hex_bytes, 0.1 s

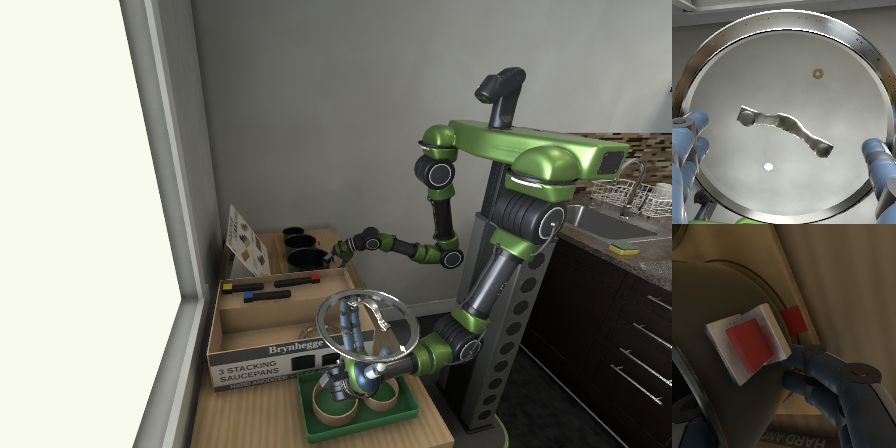R -2 716 1125, -45 89 3, 89 45 -5, 0, tips 0 -12 144, 12 4 145, -12 4 145. L 67 403 447, 0 -100 0, 41 0 -91, 122, tips 0 72 147, 12 -67 149, -12 -68 149. Base. Camera 768, 1 40 92, 100 -3 0

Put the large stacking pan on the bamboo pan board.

80080A814800800800FEF800800800800800800800800800800800800800800800000800800800800800800800800800800800800
